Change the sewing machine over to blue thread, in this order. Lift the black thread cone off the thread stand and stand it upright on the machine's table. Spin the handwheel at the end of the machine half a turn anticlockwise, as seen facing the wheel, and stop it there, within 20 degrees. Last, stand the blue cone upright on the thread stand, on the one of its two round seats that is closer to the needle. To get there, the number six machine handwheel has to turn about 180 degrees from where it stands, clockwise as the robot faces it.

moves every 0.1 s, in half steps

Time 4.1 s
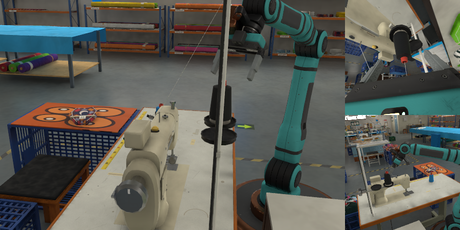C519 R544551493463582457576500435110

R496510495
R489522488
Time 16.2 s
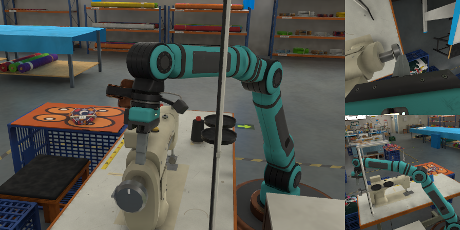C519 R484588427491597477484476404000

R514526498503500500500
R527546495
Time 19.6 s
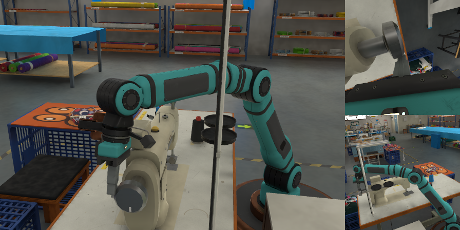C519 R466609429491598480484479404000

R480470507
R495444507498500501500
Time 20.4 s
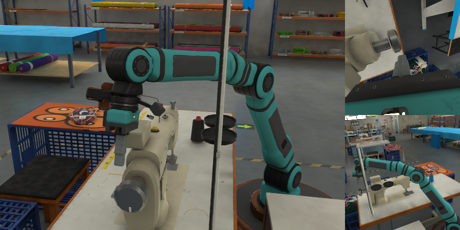C519 R471590430490596475484473405000

R507486502
hold
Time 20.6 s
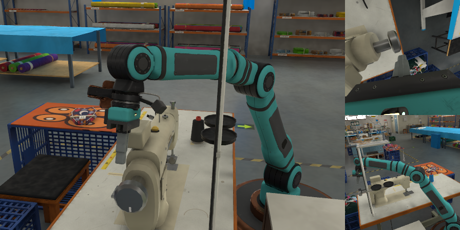C519 R472589430490596474484473405000

hold
R504484517496500501500
R507470536493500501500
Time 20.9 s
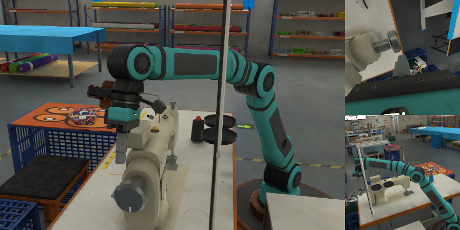C519 R472589431490596474484473405000

R510452563489500502500
R513442584487500503500
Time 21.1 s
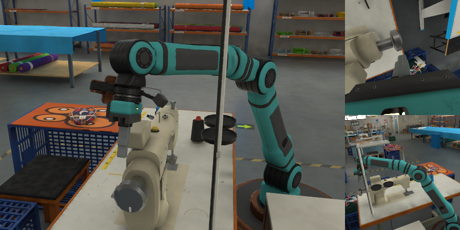C519 R473586435490595471485470406000

R515438606486502505500
R517442620488502505500
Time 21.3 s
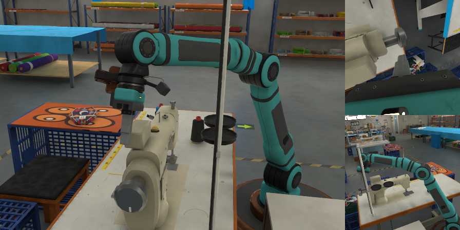C519 R474581443489594467485465407000

R518454630494504505500
R518470636501504507500
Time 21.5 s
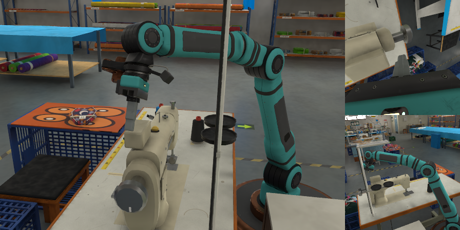C519 R475577451488593465485463408000

R519486640505506509500
R519496643508506509500
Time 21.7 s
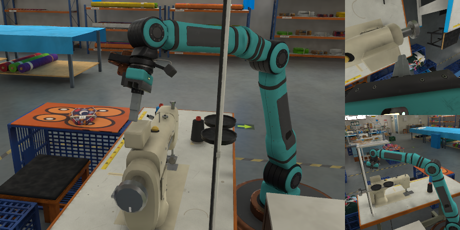C519 R476575463485592465484463409000

R520500645511508509500
R520502645514508509500
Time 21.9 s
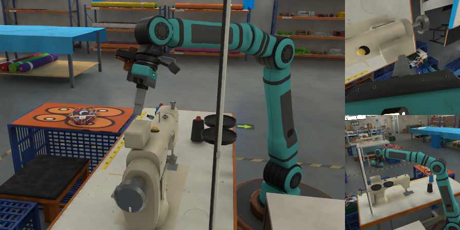C519 R478575475482593467483464408000

R521504643514508509500
R521504643514508509500
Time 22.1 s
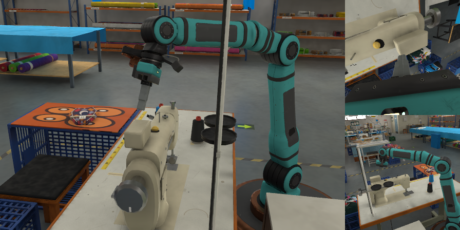C519 R479575487479593471482467407000

R519504643512508508500
R520504645512508508500
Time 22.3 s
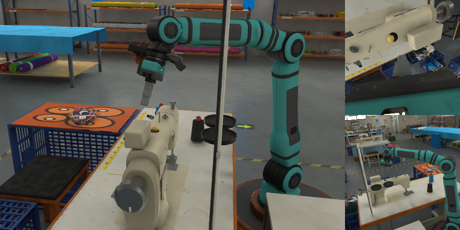C519 R481576502475594475481470407000

R520504645512506508500
R520502645514506509500
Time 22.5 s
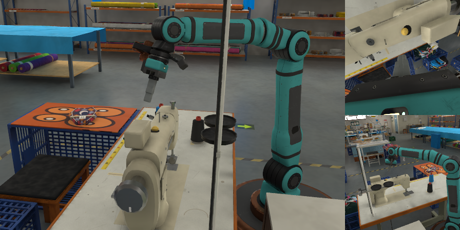C519 R482577512473594478479472406000

R520502642515508508500
R520504642515508508500
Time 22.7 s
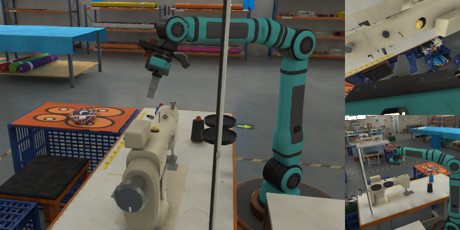C519 R484577524470594481479474406000

R520508642514508509500
R519512643514508509500
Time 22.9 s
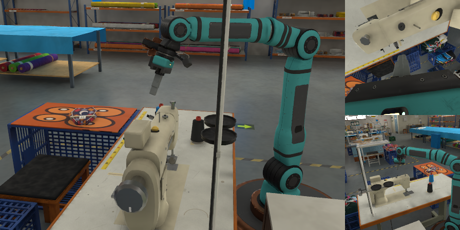C519 R485578536468594486477477405000

R519516643512508508500
R520520642512508508540
